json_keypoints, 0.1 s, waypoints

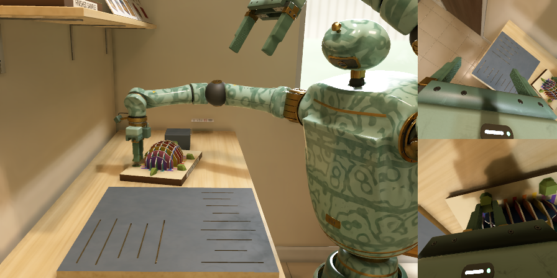R 567 -574 58, 1 1 -100, -60 -80 -1, 24. L 522 107 473, 53 0 -85, 0 -100 0, 110. Base. Camera 916 751 490, -42 -87 -26, -90 43 2
{"right": {"points": [565.7, -575.3, 178.0, 580.2, -556.9, 58.3, 554.0, -591.6, 57.7]}, "left": {"points": [458.3, 106.2, 575.0, 522.0, 41.7, 472.9, 521.7, 171.7, 473.4]}, "base": [0.0, 0.0, 0.000]}

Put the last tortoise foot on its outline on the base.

{"right": {"points": [566.6, -573.5, 176.0, 574.1, -564.3, 56.2, 561.8, -580.6, 55.9]}, "left": {"points": [458.4, 106.7, 575.0, 522.1, 42.1, 472.9, 521.8, 172.1, 473.4]}, "base": [-1.0, -0.5, -0.001]}
